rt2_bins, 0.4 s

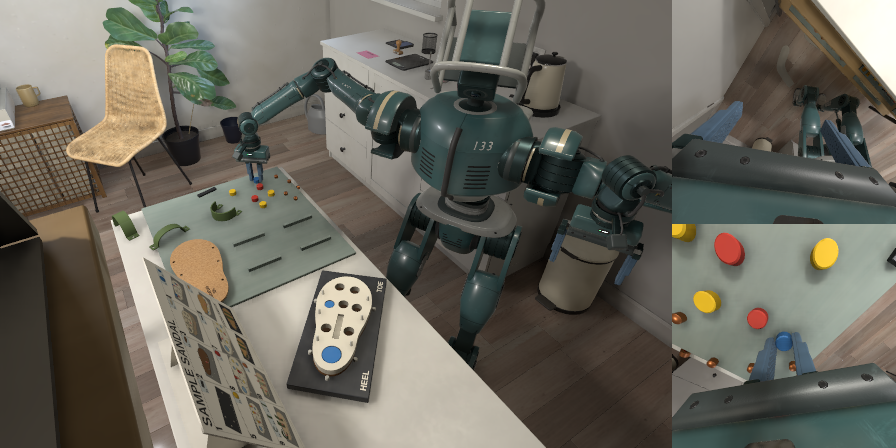R 123 -697 30, 0 0 -100, 41 -91 0, 23. L 258 343 252, 0 0 -100, 0 -100 0, 110. Base. Camera 1044 278 876, -64 -44 -63, -55 83 -2

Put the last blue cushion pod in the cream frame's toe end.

0 128 128 133 128 128 128 213 128 128 128 128 128 128 0 128 128 128
